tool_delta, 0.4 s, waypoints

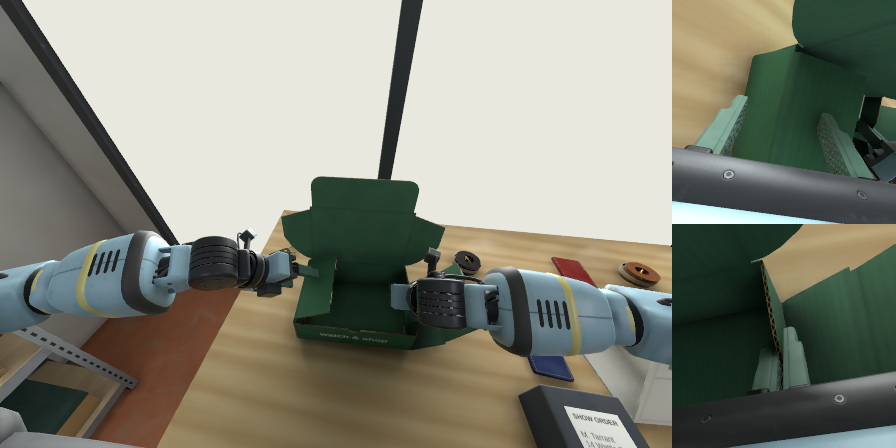R 173 494 307, 3 82 57, 100 0 -7, 2. L -83 440 316, 55 74 39, 82 -57 -8, 69. Base. Head 6 41. Camera 534, 0 65 76, 100 0 0

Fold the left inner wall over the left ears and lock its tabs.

R496501508500498500498 L496508511511499506503 B500500500
